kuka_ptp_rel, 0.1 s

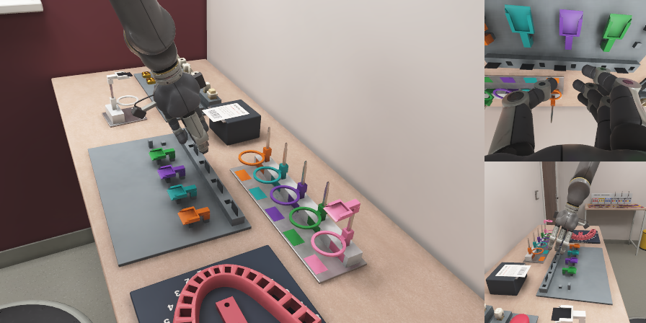R joints -23 40 7 118 -17 3 -79, 541 283 975, 27 22 -94, -54 84 4, 29, tips 0 -27 176, 30 38 178, 0 25 178, -30 38 178. Torso joints 926. Base. Camera 722 -516 1463, -8 83 -56, 99 12 4

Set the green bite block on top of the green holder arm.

PTP_REL {A1 -4.90, A2 0.24, A3 -2.50, A4 1.48, A5 2.06, A6 -2.28, A7 2.41}
GRIP(28.1)
